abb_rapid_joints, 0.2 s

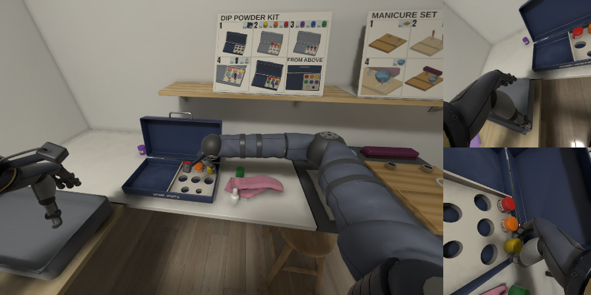R joints 89 41 -95 100 48 -73 47, 624 -199 47, 8 -33 -94, 97 24 0, 31, tips 15 22 124, 24 68 125, 6 68 125, -10 43 56, -22 42 51. L joints 85 54 -59 123 67 -98 61, 492 204 194, 0 0 -100, -100 0 0, 96, tips 15 12 123, 21 -106 124, 4 -106 125, -13 -107 122, -28 -104 102. Torso joints 570. Base. Head -24 34. Camera 131 -36 500, 76 -33 -56, -40 -91 0
T_ROB_R: MoveAbsJ [89.0,41.0,-94.7,99.7,47.7,-72.7,46.7], vmax, fine, tool0;
T_ROB_R: g_MoveTo 31.2;
T_ROB_R: Set_thumb [15.3,21.8,124.4];
T_ROB_R: Set_index [23.8,67.7,125.2];
T_ROB_R: Set_middle [5.8,68.2,125.2];
T_ROB_R: Set_ring [-10.0,43.0,55.7];
T_ROB_R: Set_little [-21.8,42.0,51.1];
T_ROB_L: MoveAbsJ [84.7,53.8,-59.3,123.5,67.3,-98.3,61.4], vmax, fine, tool0;
T_ROB_L: g_MoveTo 96.0;
T_ROB_L: Set_thumb [15.1,12.0,123.1];
T_ROB_L: Set_index [21.1,-105.7,124.2];
T_ROB_L: Set_middle [4.0,-106.2,125.3];
T_ROB_L: Set_ring [-12.5,-106.9,121.5];
T_ROB_L: Set_little [-28.1,-104.4,102.2];
Set_torso [569.7];
Set_base [0.0,0.0,0.0];
Set_head [-23.8,34.0];

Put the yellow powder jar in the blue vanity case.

T_ROB_R: MoveAbsJ [89.0,41.0,-94.7,99.6,47.7,-72.6,46.6], vmax, fine, tool0;
T_ROB_R: g_MoveTo 16.5;
T_ROB_R: Set_thumb [15.9,33.2,121.9];
T_ROB_R: Set_index [22.9,62.8,123.9];
T_ROB_R: Set_middle [5.7,63.4,123.6];
T_ROB_R: Set_ring [-10.1,43.3,55.3];
T_ROB_R: Set_little [-21.4,42.0,51.1];
Set_head [-23.7,33.9];
